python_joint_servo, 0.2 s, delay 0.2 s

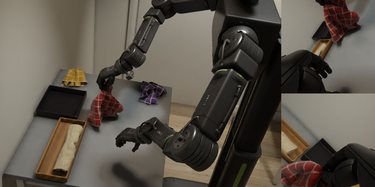R joints 63 29 -104 98 15 -62 92, 509 -55 173, 8 1 -100, 99 10 8, 0, tips 14 40 102, 18 50 105, 3 48 104, -11 45 102, -24 47 92. L joints 34 61 -92 113 -10 -34 74, 358 188 113, 6 -3 -100, -87 49 -6, 36, tips 12 -15 104, 18 -64 105, 3 -64 105, -11 -64 102, -23 -66 92. Torso joints 922. Base. Camera 286 1093 1111, 5 -78 -63, -98 -15 11
right.servo_j([1.091, 0.503, -1.818, 1.703, 0.255, -1.076, 1.612])
right.gripper.move(0.000)
right.move_thumb(0.014, 0.040, 0.102)
right.move_index(0.018, 0.050, 0.105)
right.move_middle(0.003, 0.048, 0.104)
right.move_ring(-0.011, 0.045, 0.102)
right.move_little(-0.024, 0.047, 0.092)
left.servo_j([0.585, 1.062, -1.607, 1.979, -0.167, -0.601, 1.287])
left.gripper.move(0.036)
left.move_thumb(0.012, -0.015, 0.104)
left.move_index(0.018, -0.064, 0.105)
left.move_middle(0.003, -0.064, 0.105)
left.move_ring(-0.011, -0.064, 0.102)
left.move_little(-0.023, -0.066, 0.092)
torso.move(0.922)
base.move(0.000, 0.000, 0.000)

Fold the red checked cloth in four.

right.servo_j([1.084, 0.489, -1.806, 1.688, 0.255, -1.114, 1.643])
right.move_thumb(0.016, 0.054, 0.094)
right.move_index(0.017, 0.039, 0.101)
right.move_middle(0.004, 0.045, 0.103)
right.move_ring(-0.011, 0.046, 0.102)
left.servo_j([0.585, 1.062, -1.607, 1.980, -0.168, -0.601, 1.287])
left.move_ring(-0.011, -0.063, 0.102)
